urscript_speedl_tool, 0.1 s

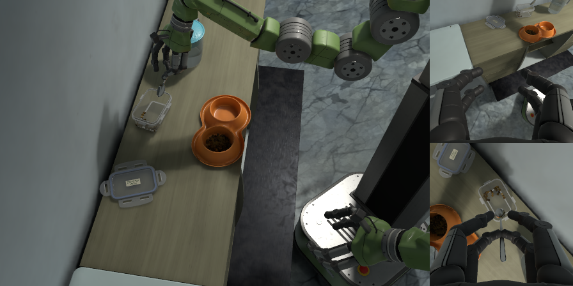R -148 974 925, -34 91 -22, -64 -5 77, 22, tips 18 -19 146, 18 19 147, -18 6 143, -18 -7 142. L 230 901 380, -60 69 40, 56 1 83, 64, tips 18 40 147, 18 -40 147, -18 -40 146, -18 40 146. Camera 1128, 0 82 57, 100 0 0

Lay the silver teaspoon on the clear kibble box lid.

speedl(in_tool([0.033, -0.055, 0.071, 0.00, -0.07, 0.38]), a=5) # right
rq_move(211) # right
set_thumb([0.000, 0.000, 0.000]) # right
set_index([0.000, 0.000, 0.000]) # right
set_middle([0.000, 0.000, 0.000]) # right
set_ring([0.000, 0.000, 0.000]) # right
speedl(in_tool([0.000, 0.000, 0.000, 0.00, 0.00, 0.00]), a=5) # left
rq_move(124) # left
set_thumb([0.000, 0.000, 0.000]) # left
set_index([0.000, 0.000, 0.000]) # left
set_middle([0.000, 0.000, 0.000]) # left
set_ring([0.000, 0.000, 0.000]) # left
